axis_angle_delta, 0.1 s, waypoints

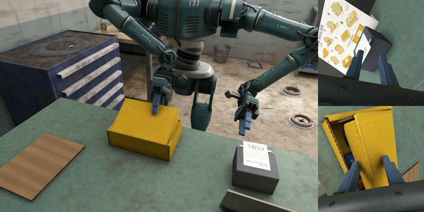R 438 25 120, 59 2 -80, 80 2 59, 45. L 384 347 86, 97 5 -24, -21 -26 -94, 30. Base. Camera 1074 291 592, -78 -31 -55, -37 93 0

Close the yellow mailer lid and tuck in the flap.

right position: -1.9 0.0 -0.8; rotation: -0.11 0.99 0.09 2.7; gripper: 5.0
left position: 0.0 3.4 -0.7; rotation: 0.97 0.17 -0.15 13.4
base: 0.0 0.0 0.0
